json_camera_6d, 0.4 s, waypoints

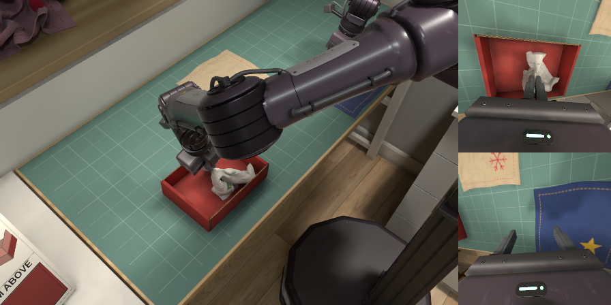R 300 -259 1317, -30 67 68, 61 -41 67, 78. L -48 31 1086, 17 42 89, 64 -73 22, 2. Base. Camera 979, 3 -61 -79
{"right": {"position": [0.300, -0.259, 1.317], "rotation": [-0.730, -0.621, 0.287, 0.615, -0.411, 0.673], "gripper": 0.078}, "left": {"position": [-0.048, 0.031, 1.086], "rotation": [-0.747, -0.536, 0.393, 0.643, -0.734, 0.220], "gripper": 0.002}, "base": [0.000, 0.000, 0.000]}

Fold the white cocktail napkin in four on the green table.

{"right": {"position": [0.300, -0.259, 1.318], "rotation": [-0.729, -0.618, 0.293, 0.618, -0.413, 0.669], "gripper": 0.078}, "left": {"position": [-0.048, 0.026, 1.082], "rotation": [-0.747, -0.539, 0.389, 0.646, -0.727, 0.233], "gripper": 0.000}, "base": [0.000, 0.001, 0.000]}
